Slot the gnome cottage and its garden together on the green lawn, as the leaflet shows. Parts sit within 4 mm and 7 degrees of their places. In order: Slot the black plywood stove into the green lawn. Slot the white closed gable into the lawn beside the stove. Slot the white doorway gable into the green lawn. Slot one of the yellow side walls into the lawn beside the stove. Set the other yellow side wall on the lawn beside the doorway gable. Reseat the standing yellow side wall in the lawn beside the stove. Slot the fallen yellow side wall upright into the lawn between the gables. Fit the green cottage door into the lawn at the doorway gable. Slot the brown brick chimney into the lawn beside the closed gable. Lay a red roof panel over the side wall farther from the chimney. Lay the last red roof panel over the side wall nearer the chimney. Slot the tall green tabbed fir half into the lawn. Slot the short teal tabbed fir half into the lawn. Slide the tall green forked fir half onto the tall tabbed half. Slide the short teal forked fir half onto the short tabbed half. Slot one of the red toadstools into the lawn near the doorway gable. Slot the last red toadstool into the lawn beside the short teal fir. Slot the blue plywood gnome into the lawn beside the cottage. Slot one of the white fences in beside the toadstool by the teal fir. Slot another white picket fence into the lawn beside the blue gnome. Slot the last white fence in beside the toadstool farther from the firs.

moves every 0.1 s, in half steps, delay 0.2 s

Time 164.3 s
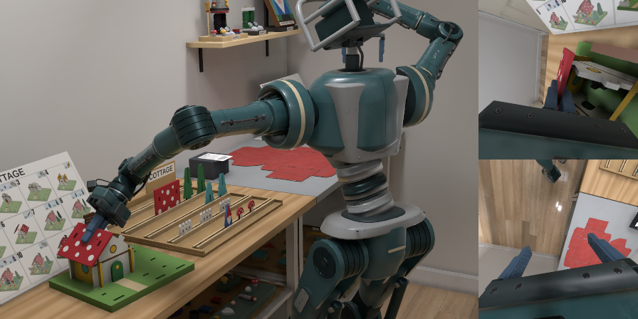C515 R598566799499600501400499507110e659545774 L399647614454564439538577552006e469575601

hold
hold
L499504504
L495502505
L493502507
L493502507
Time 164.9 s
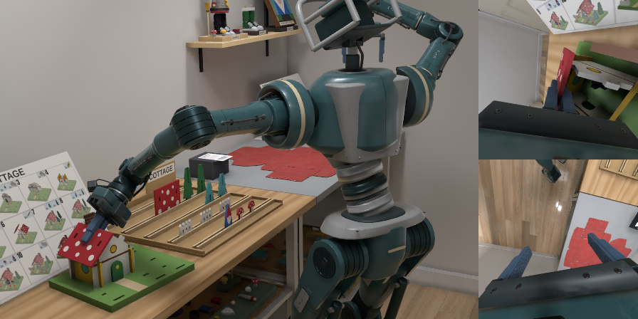C515 R598566799499600501400499507110e659545774 L399647614454564439538577552006e469575602

L495502507
L495502505
L499502504
L502502500
L507502497
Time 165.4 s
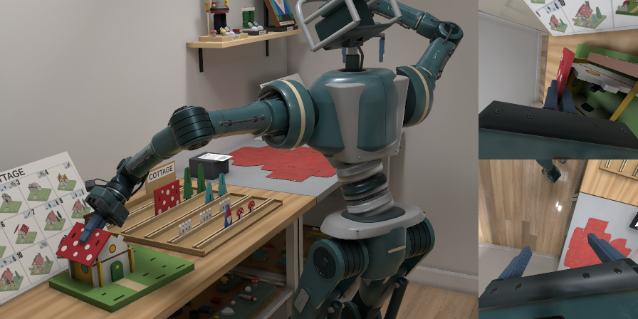C515 R598566799499600501400499507110e659545774 L397647615454564439538577552006e468575602

L511502494
L514502492
L514502492
L511502494
L507500495
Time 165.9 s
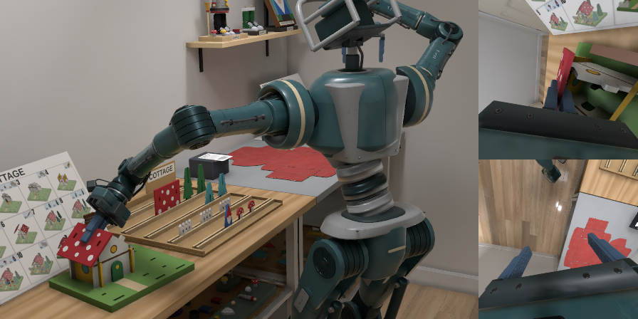C515 R598566799500600501400499507110e659545774 L399647614453564439538577552006e470574601

hold
L504502499
L499504504
L496506509
hold
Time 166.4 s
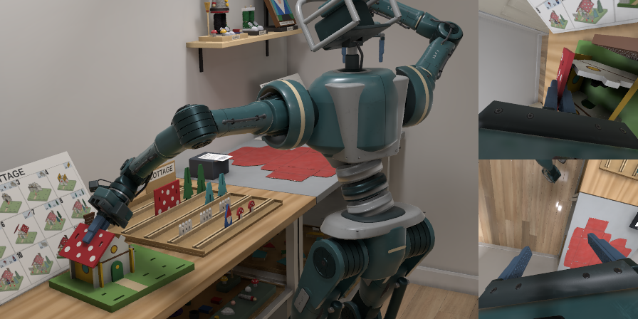C515 R598566799500600501400500507110e659545774 L400648613453564439537577552006e470574601

hold
hold
hold
hold
L502502502
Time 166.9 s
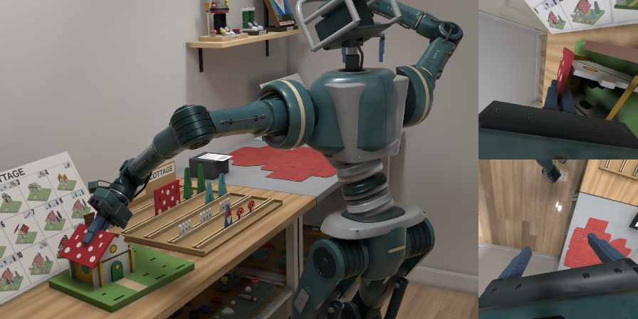C515 R598566799500600501400499507110e659545774 L399648614454564439538577552006e469575602

L501504504
L503506505
L502504502500500500510
L502502502500500500508
hold
hold
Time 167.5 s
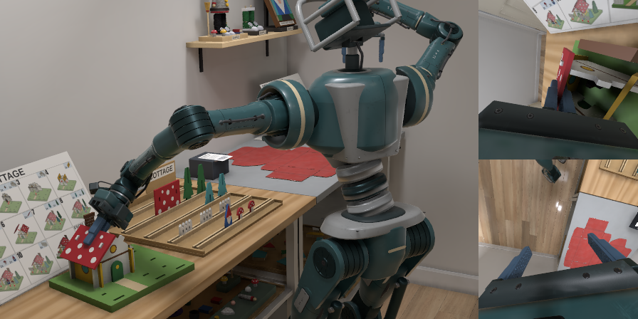C515 R598566799500600501400499507110e659545774 L400649615454564439538577552012e468575602

L504496503
L516478521
L532456543
L538450558
L535456562501504496511e498506502
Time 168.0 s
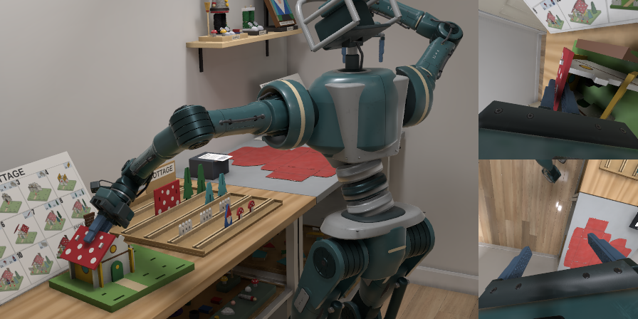C515 R598566799500600501400500507110e659545774 L401648617454564439538577552014e469575602

L525472572504516491500e496512501
L517486581509526483500
L511494580510530482500
L510498575510532480500
L510500573512534480500
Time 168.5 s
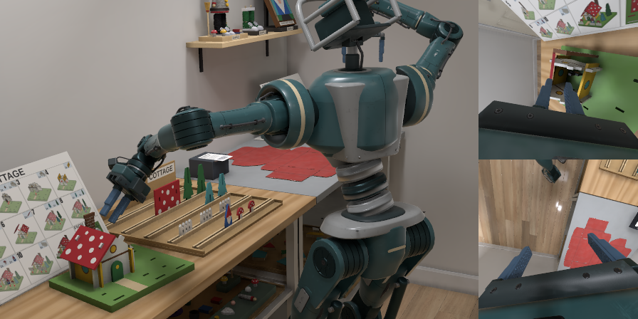C515 R598566799500600501400499507110e660545774 L409638637452571448550571550025e467576603

L509502571512532480500
L508502573512532480500
L508502573510532480500
L508502573510534480500
L511504571512534480500
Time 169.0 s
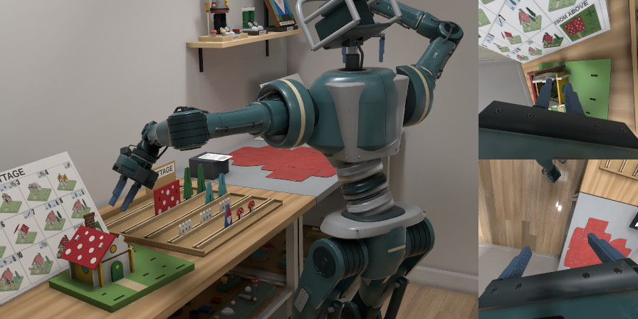C515 R598566799500600501400500507110e660545774 L411638656454584470575555537025e464577606

L511504571512532480500
L511504571512534480500
L511504571512534480500
L511504571512532480500
L511504571512532480500
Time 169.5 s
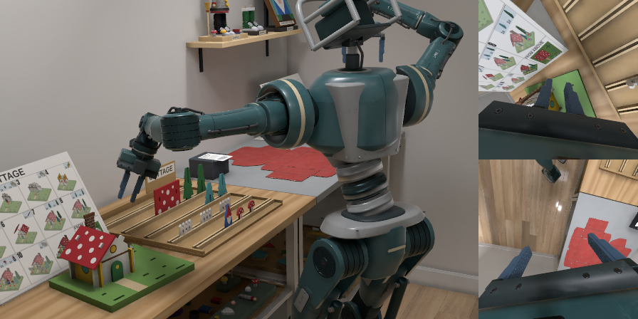C515 R598566799500600501400499507110e660545774 L413639675464593492592537516025e459579611

L511506571512532480500
L511506571512534480500
L513506570510534482500
L513506570512534482500
L513508570512532480500
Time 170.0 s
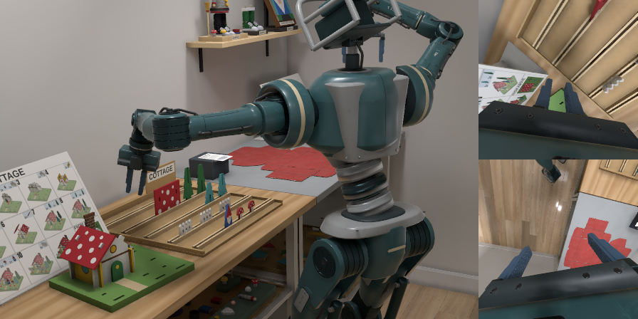C515 R598566799500600501400499507110e660545774 L416640692480598509598520493025e454580618

L513510568512532480500
L513512570510532480500
L514514574510532480500
L514520574509528483500
L512530562508520489500e481508555
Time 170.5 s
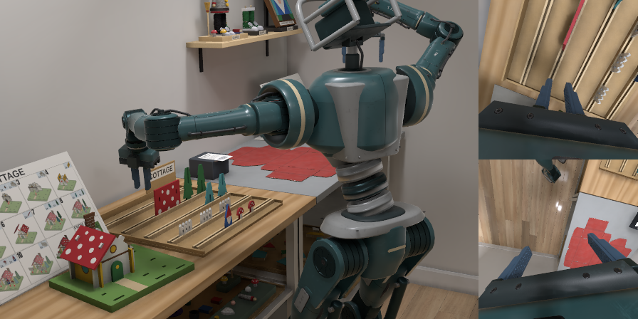C515 R598566799500600501400499507110e660545774 L419643712505597523593504463025e446584634

L510536541
L504522519502502498500
L503510505
L500502500500500500500
hold
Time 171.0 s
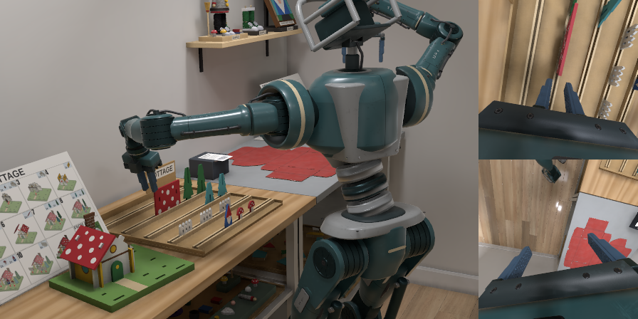C515 R598566799500600500400499507110e659545774 L422649724515595526588499452025e444585642

L500504500
L503524507
L506548511500500502500
L508558514
L508552514
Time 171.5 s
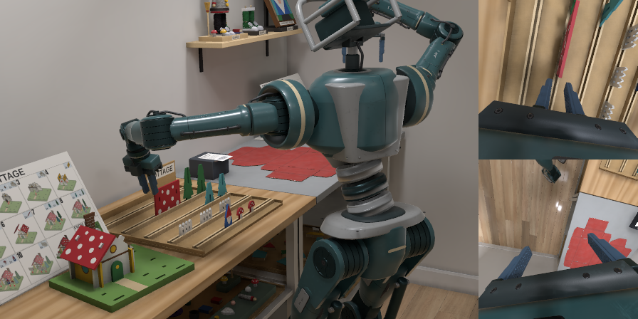C515 R598566799500600501400499507110e659545774 L422654725514596526588500452025e443587644

L506542511
L504536509
L505526507
L503518505
L500508502
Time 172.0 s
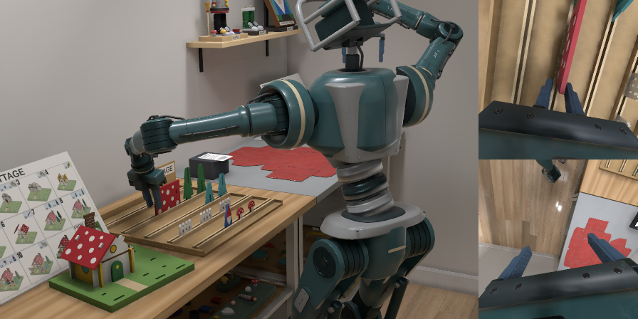C515 R598566799500600501400499507110e659545774 L424665728514596526588500452025e443590648

hold
L500500500
L500500500500500500475
hold
L500500500
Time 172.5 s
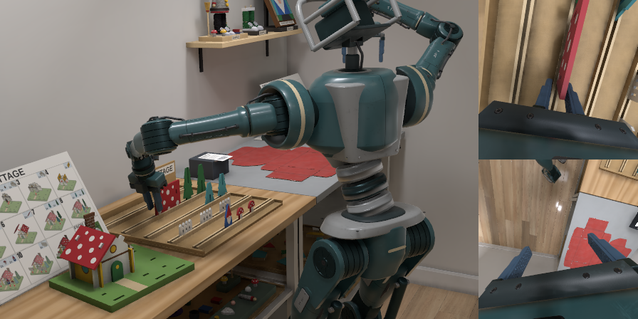C515 R598566799500600501400499507110e659545774 L424666728514596526588500452024e443590649

hold
hold
hold
L500496500
L500476498
L502454492
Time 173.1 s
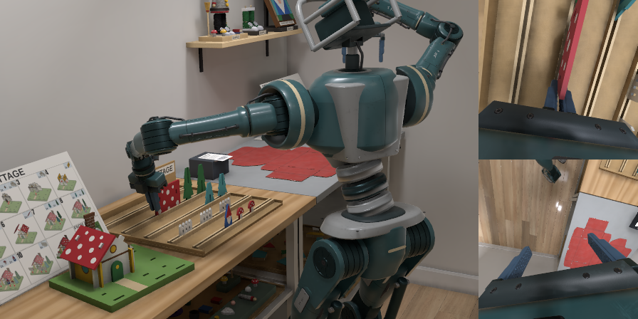C515 R598566799500600501400499507110e659545774 L424666728514596526588500452006e443590648

L506446467501494494500
L512452439502486488500
L513460425503478484500
L515468423504472480500
L515474425505468476500
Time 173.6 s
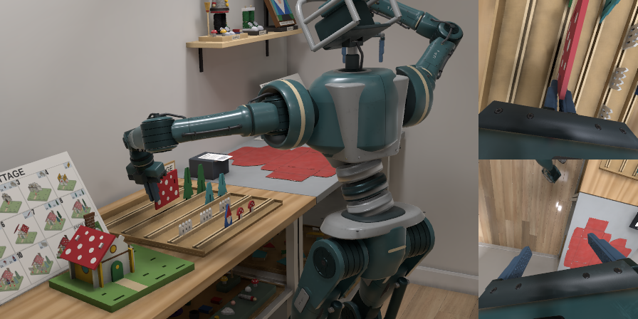C515 R598566799500600500400499507110e659545774 L426654717517594529592495460005e446586636

L515476425505468476500
L513478425505468476500
L513480425505468476500
L511482425505468476500
L511482425504470478500e546486440
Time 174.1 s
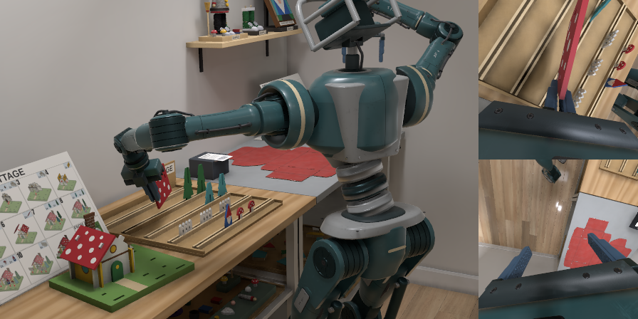C515 R598566799500600500400499507110e659545774 L430648698526588539597477488005e455580617

L511484423504470478500
L509484424504468478500
L509486422505468476500
L507486422505468476500
L507488424504470478500
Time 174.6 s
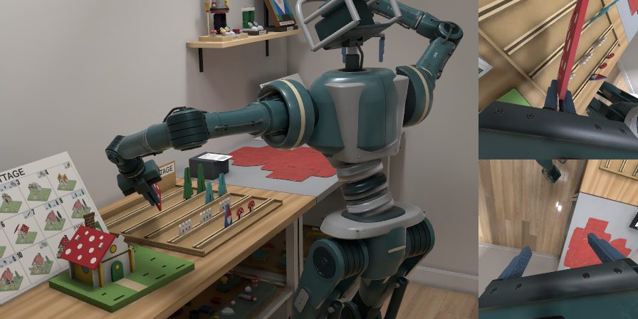C515 R598566799500600500400499507110e659545774 L432644678530580551590458513005e468576602

L505488423504468478500e550492465
L505490423504468478500e547500468
L501492421505468476500
L501494423505470476500
L499496422504468478500
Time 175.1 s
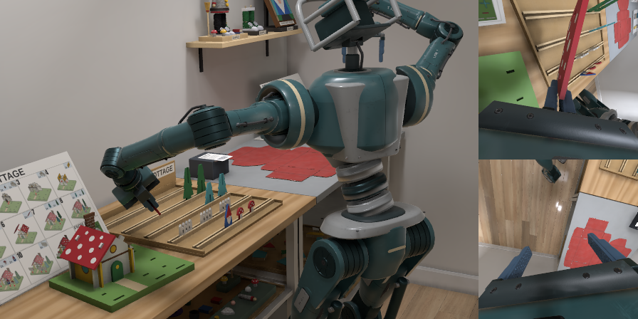C515 R598566799499600501400499507110e660545774 L434641658529572564573440534005e481574594

L497500422504468478500
L493504421504470478500
L485514420504470478500
L477522418503474482500
L472532435502482488500
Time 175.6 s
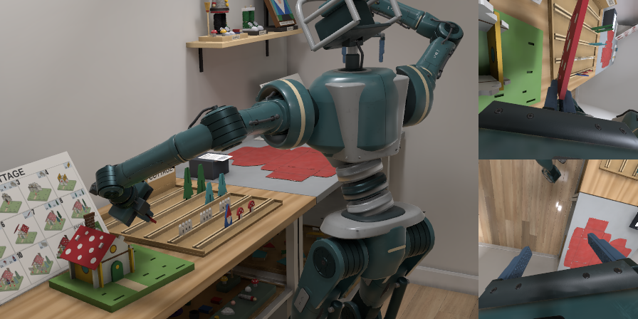C515 R598566799499600500400499507110e660545774 L432641637522563574547426548005e487574590

L469536459e471534513
L477526481498498498500
hold
hold
hold
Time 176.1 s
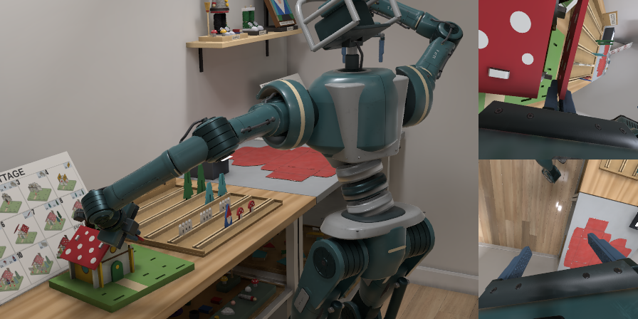C515 R598566799500600500400500507110e659545774 L427648627520561577538423551005e482580593

L499506496
L498512491
L498512491
L497510493
L497506495
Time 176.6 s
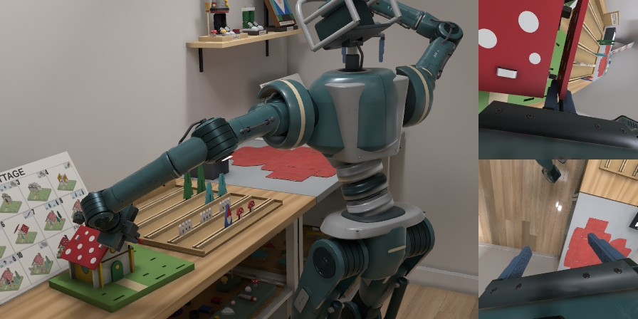C515 R598566799500600501400499507110e659545774 L427649626520561577539423551005e481581593

L496506497
hold
hold
hold
L499504496
